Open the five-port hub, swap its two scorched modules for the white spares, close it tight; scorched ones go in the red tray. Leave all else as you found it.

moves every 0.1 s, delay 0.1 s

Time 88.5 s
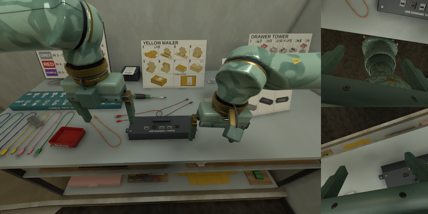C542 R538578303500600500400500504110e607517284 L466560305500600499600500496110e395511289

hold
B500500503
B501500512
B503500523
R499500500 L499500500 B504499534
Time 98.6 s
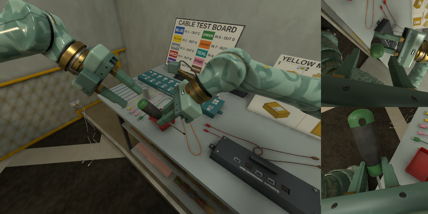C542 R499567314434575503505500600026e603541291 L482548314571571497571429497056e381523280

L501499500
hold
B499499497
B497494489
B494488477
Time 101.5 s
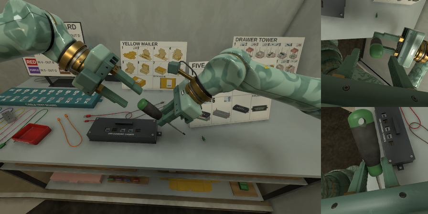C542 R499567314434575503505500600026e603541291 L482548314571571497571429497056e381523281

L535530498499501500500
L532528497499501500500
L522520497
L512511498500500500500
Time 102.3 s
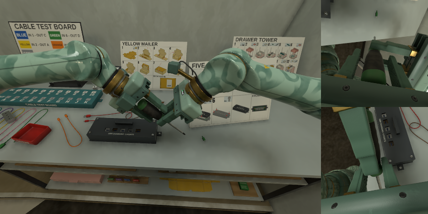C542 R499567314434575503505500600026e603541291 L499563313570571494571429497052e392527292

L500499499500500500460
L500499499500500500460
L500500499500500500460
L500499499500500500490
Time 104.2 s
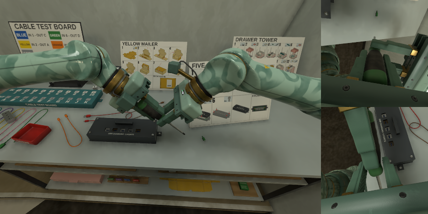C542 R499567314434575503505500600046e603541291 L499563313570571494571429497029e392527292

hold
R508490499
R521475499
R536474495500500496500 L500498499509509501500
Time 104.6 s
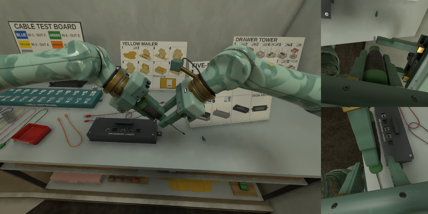C542 R501564314434575503505500600047e604540290 L499563313570571494571429497029e392527292

R548488491500500490497 L499497500524525503500
R554499489499500486495 L498497501533537505500
R557502489498500484500 L498498502535541505500
R557502488498500483500 L498498503535542505500e510502507
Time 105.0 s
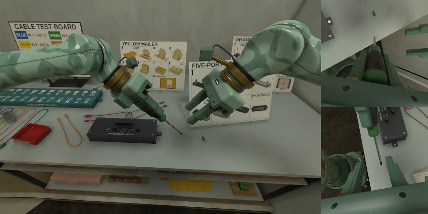C542 R523560310446584503505500600042e615533281 L498562314564576494561444444029e394528294

R557502487499499483500 L497498504533542505500
R557501488499499483500 L497498503532543505500
R557501489499500484500 L497500504530544506500
R558501488499500483497 L497500504529546506500
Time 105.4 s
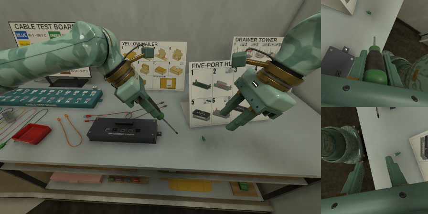C542 R548560305468595502505500600042e624527269 L497562316555583496510489401029e398530297

R558501488498500483500 L498499503527546506500
R557501488498500483500 L497500504526547506500
R557501488499500483500 L497500504525548506500
R544500490499500487500 L497500504523549506500
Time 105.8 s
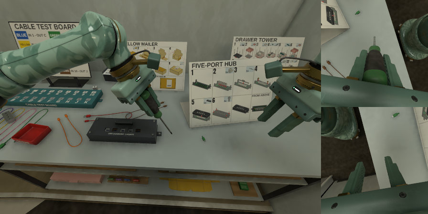C542 R573561300491600501505500600039e631525257 L496562318544590496442525423029e404533300

R521499495 L497500504522549506500
L497500504520549506500
R500500500500500498500 L496500504518550506500
L497500504517551506500
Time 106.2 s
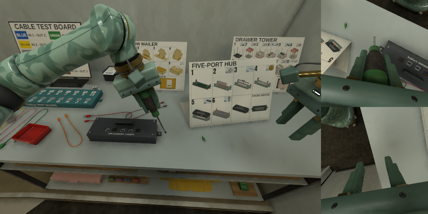C542 R581561299499600500505500600039e633525251 L495562320533594497406533495029e410536303

L497500503516552506500
L497500503514552507500
L497500504513552507500
L497501504511553507500
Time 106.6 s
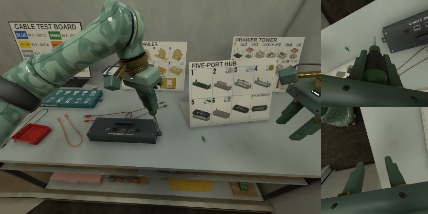C542 R581561299500600500505500600039e633524251 L493563322522598498431517571029e416539305

L497501504509553507500e511497503
L497501504508553507500e507489502
L497501503506553507500e507491502
L496502502505553508500
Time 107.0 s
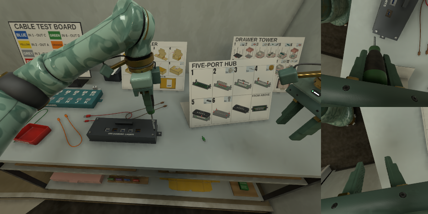C542 R581561299500600500505500600039e633524251 L492563323510600499504501600029e421538307

L497503502503554508500
L498502501501541506500
L499500500500519503500
hold
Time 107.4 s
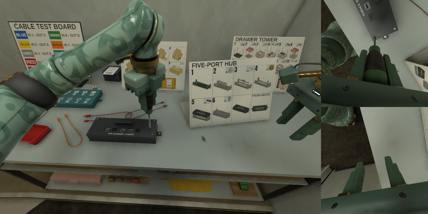C542 R581561299500600500505500600039e633524251 L491564324500600500566500575029e426538308

hold
hold
L505506496
L509511494
L506508496
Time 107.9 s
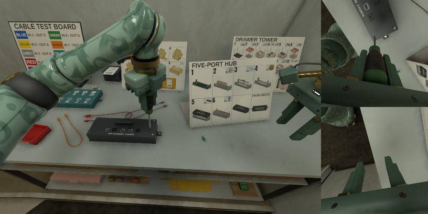C542 R581561299500600500505500600039e633524251 L491565324500600500567501574029e427539308

hold
L500499499501501499500
hold
L500499500500500500500
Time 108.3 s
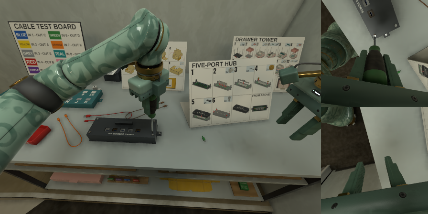C542 R581561299500600500505500600039e633524251 L493568323500600500567500574029e428541308

hold
hold
L500503499
L500507498
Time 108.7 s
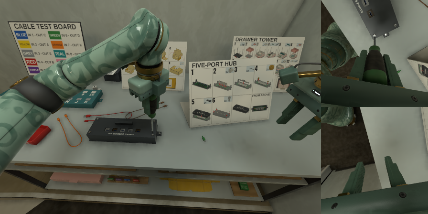C542 R581561299500600500505500600039e633524251 L493568323500600500567500574029e428541308

L500509499
L499508500
hold
L500502499
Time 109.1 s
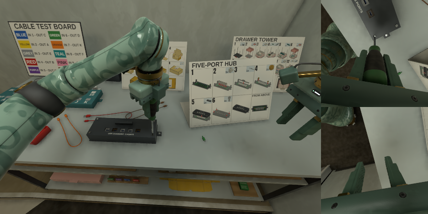C542 R581561299500600500505500600039e633524251 L493571323500600500567500574029e427544308

hold
hold
L500502500500475500500
L500502500500450500500e495488500
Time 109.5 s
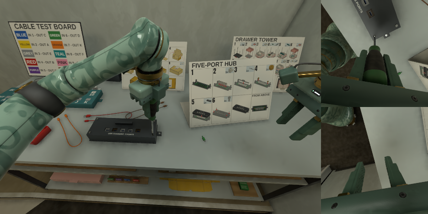C542 R581561299500600500505500600039e633524251 L493571323500600500567500574029e427544308

L499502500500443500500
L499502500500442500500
L498501500500442500500
L498501500499441500500
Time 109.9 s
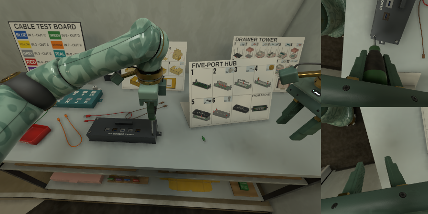C542 R581561299500600500505500600039e633524251 L493571323501600501492499600029e425537307

L498501499499441500500
L499501498499441501500
L499501498499442501500
L499501498498442500500
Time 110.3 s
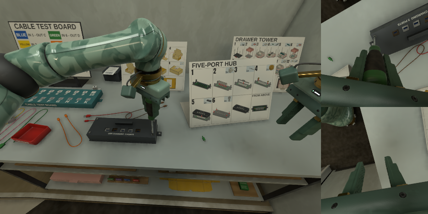C542 R581561299500600500505500600039e633524251 L493571324501600502417500556029e422526306

L499501497498442500500
L500501497498442500500
L500501497498441499500
L500501497499442499500
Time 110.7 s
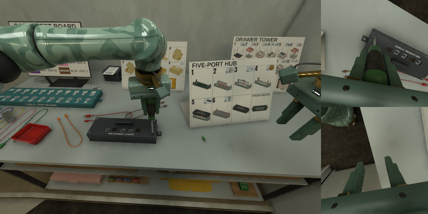C542 R581561299500600500505500600039e633524251 L493571324500600502404500470029e422516304

L501501497499443499500
L501501498499443499500
L501500498499442499500
L501500498499442499500
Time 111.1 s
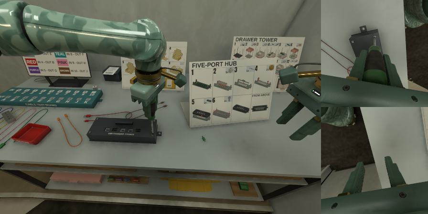C542 R581561299500600500505500600039e633524251 L493571323499600501463501407029e424506301

L501500499499442499500
L500500499499442499500
L500500499500442499500e507486493
L500500499500442499500e503494497
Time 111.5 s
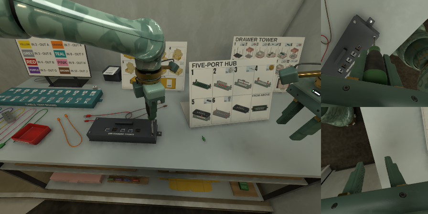C542 R581561299500600500505500600039e633524251 L493571323499600500550501413029e428496296

L500500499500442499500e500500500
L500500499500442499500e500500500
L500500499500443499500e500500500
L500500499500442499500e500501501
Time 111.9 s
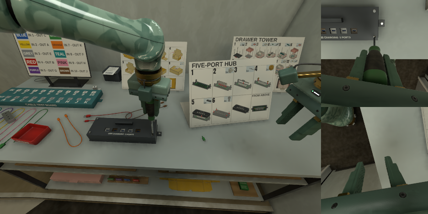C542 R581561299500600500505500600039e633524251 L493572323500600501599500484029e429494295

L500500499500442500500e500502501
L500500499500443500500e501500500
L500500499500442499500
L499500499500446499500
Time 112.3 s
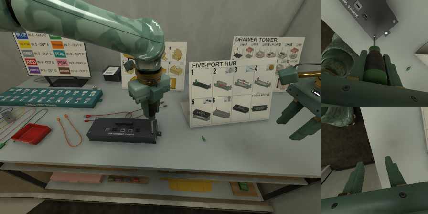C542 R581561299500600500505500600039e633524251 L493571323500600501574500567029e429494295

L500500499499467500500
L500500499499489501500
hold
hold
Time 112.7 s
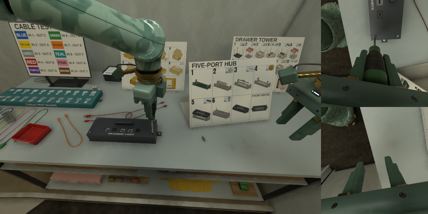C542 R581561299500600500505500600039e633524251 L493572323500600501531499595029e432489292

L499496499
L500493500499504500500
L500494500499523500500
L500497500500544500500
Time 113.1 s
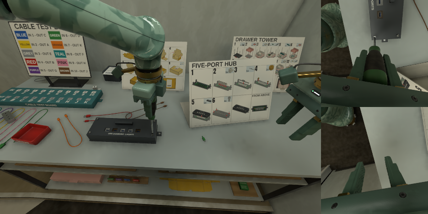C542 R581561299500600500505500600039e633524251 L493570323500600500534500594029e432489292

L499499500500553500500
L499500500500554500500
L500500500500553500500
L500500499500554501500
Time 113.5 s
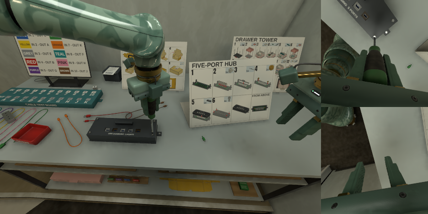C542 R581561299500600500505500600039e633524251 L493570323500600500589500546029e426498297

L500499499500554501500
L500499499499554501500
L500500500499554500500
L500500500500554500500
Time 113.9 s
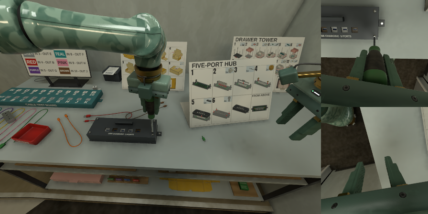C542 R581561299500600500505500600039e633524251 L493569323500600500594500465029e424507301

L500500499500554500500
L501500499500554501500
L500500499500554501500
L500500499500554501500
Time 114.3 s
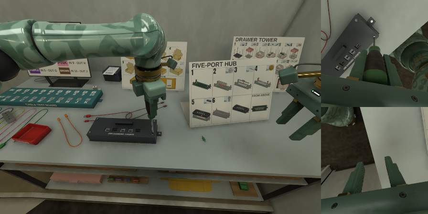C542 R581561299500600500505500600039e633524251 L493570323500600500537500407029e422517304

L500500499499554500500e501523505
L500499499499555500500
L500500499500554501500
L500500499500554501500e504523503
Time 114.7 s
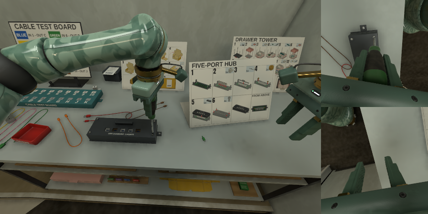C542 R581561299500600500505500600039e633524251 L493570323500600500455500411029e423526306

L500500499500554500500
L500500500500554500500
L500500499500553501500e502507501
L500499499499554501500e500499500
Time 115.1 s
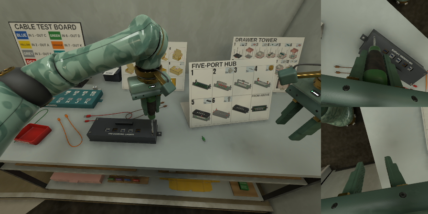C542 R581561299500600500505500600039e633524251 L493570323500600500404500474029e425536307

L500499500499554500500e499498500
L500499500500553500500e499500500
L499499499500554500500e499500500
L500499499499554500500e500500500
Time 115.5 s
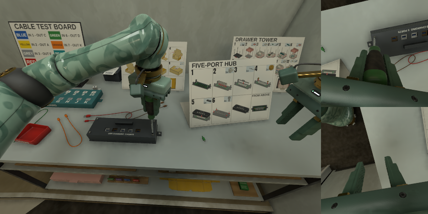C542 R581561299500600500505500600039e633524251 L493570323500600500415500553029e425536307

L500499499499554500500e500500500
L500500499500554500500e500500500
L500500500500555501500
L500499500500550501500
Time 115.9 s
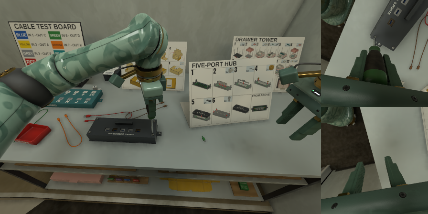C542 R581561299500600500505500600039e633524251 L493570323500600500483500599029e425536307

L500499499500530500500
L499500499500510500500
hold
hold
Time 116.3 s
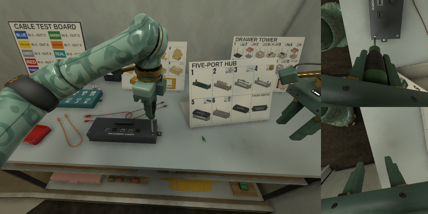C542 R581561299500600500505500600039e633524251 L493570323500600500531500595029e426540308

L500501500500500500500
L500504500
L500506500
L500506500500496500500
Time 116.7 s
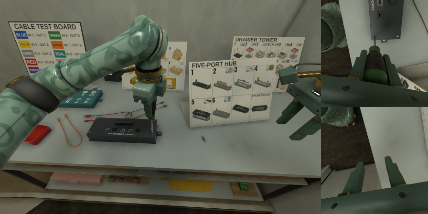C542 R581561299500600500505500600039e633524251 L493571323500600500531500595029e426541308

L500505500500477500500
L500505500500456500500
L499505500500446500500
L499505500500444500500
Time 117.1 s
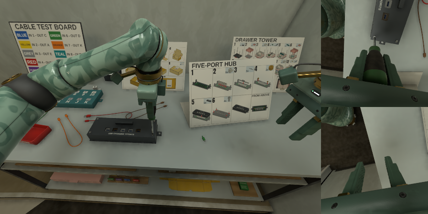C542 R581561299500600500505500600039e633524252 L493571324501600501497499600029e425538308

L499505500499444500500
L499505500499444501500
L499505499499444501500
L499504499499444500500
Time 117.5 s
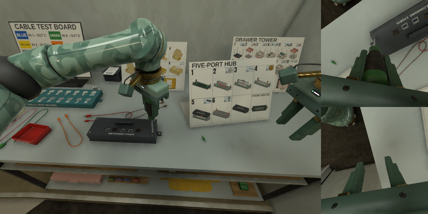C542 R581561299500600500505500600039e633524252 L493571324501600501423500563029e422528307

L499504499499444500500
L500504499499444500500
L500504498499444500500
L500504498499444500500
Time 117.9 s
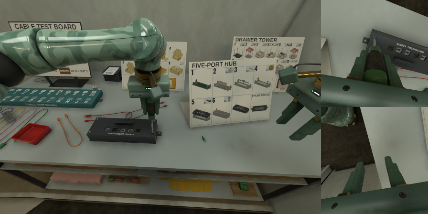C542 R581561299500600500505500600039e633524252 L493571324500600501401501484029e422518305

L501504499499444500500
L501504499499444499500
L501504499499444499500
L501504499500444499500
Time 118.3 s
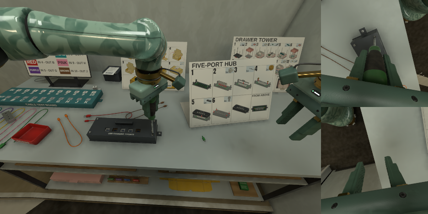C542 R581561299500600500505500600039e633524252 L493571324499600501447500415029e424508302

L501504499500444499500
L501504500500444499500e509478490
L500504500500444499500
L500504500500444499500e506488494
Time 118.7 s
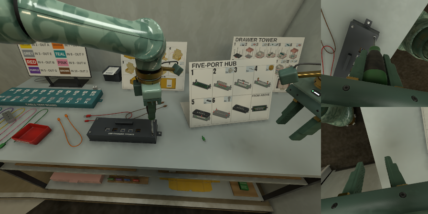C542 R581561299500600500505500600039e633524252 L493571324499600500529501404029e427499298

L500504500500444499500e501498499
L500504500500444499500e499502501
L500504500501444499500e499502501
L500504500501444499500e499502501
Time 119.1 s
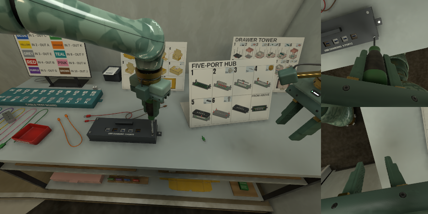C542 R581561299500600500505500600039e633524252 L493571324499600500591500458029e429495296

L500504500501444499500e499502501
L500504500500444499500e500500500
L500504500500444499500e501500500
L500504500501443500500e504496498
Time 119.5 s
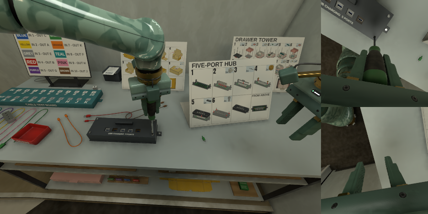C542 R581561299500600500505500600039e633524252 L493571324500600500591500541029e429495296

L500503500501444500500e508489494
L500503500501448499500
L500498500500467500500
L501494500500492500500
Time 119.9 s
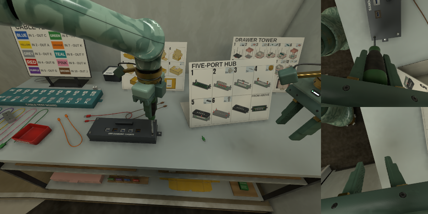C542 R581561299500600500505500600039e633524252 L493572324500600500531500595029e432491293

L500493499500521500500
L499497498500544500500
L499499499500553500500
L500500500500554500500
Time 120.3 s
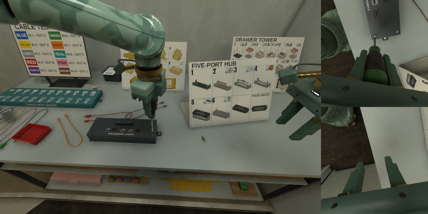C542 R581561299500600500505500600039e633524252 L493570323500600500554500584029e430493294

L500500500500554501500
L500500500499554501500
L500500500499554500500
L499500500500554500500
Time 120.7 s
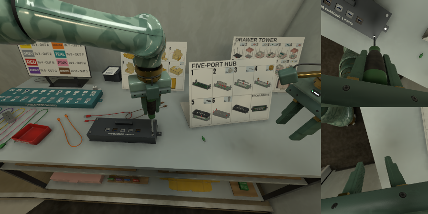C542 R581561299500600500505500600039e633524251 L493570324500600500599500516029e425502299

L499500499500554500500
L500500499499554501500
L500500499500554501500
L500500499500554500500
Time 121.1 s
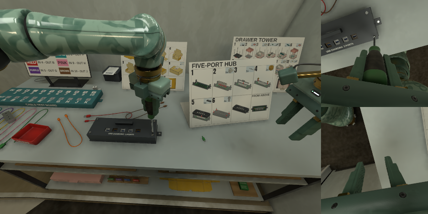C542 R581561299500600500505500600039e633524251 L493570324500600500578500437029e423512303

L500500499500554500500
L500500500500554501500
L500500500500554501500
L500500499499554501500
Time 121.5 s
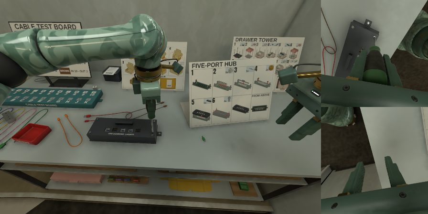C542 R581561299500600500505500600039e633524251 L493570324500600500506500400029e422521305

L500500499499554501500
L500499499500554500500
L500499499500554500500
L500500500500554501500
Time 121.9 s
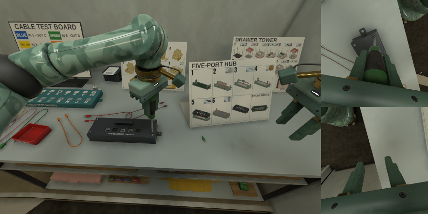C542 R581561299500600500505500600039e633524251 L493570323500600500430500429029e423530307

L500500500500554501500
L500500499499554500500e502510501
L500500499499554500500e500503500
L500499499500554500500e500500500
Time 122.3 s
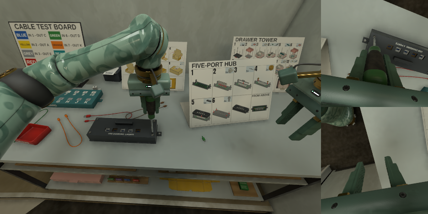C542 R581561299500600500505500600039e633524251 L493570323500600500400500505029e425536307

L500499499500554500500e500499500
L500499500500554501500e500500500
L500499500500554501500e500500500
L500500499499555500500e500500500
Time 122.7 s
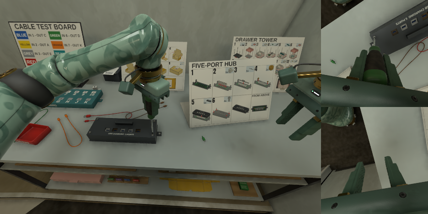C542 R581561299500600500505500600039e633524251 L493570323500600500436500577029e425536308

L500500499499555500500e500501500
L499499499499550500500
L500499499500530500500
L500500500500510500500
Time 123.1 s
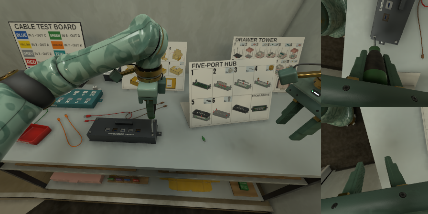C542 R581561299500600500505500600039e633524251 L493570323500600500512500599029e425538308

hold
L500499499
hold
hold
L499501499500501500500
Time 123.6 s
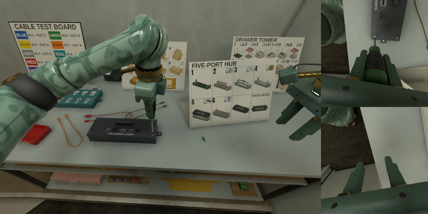C542 R581561299500600500505500600039e633524251 L493570323500600500521500598029e426539308

L499503499
L500506499
L500507499500496500500
L500505499500476500500
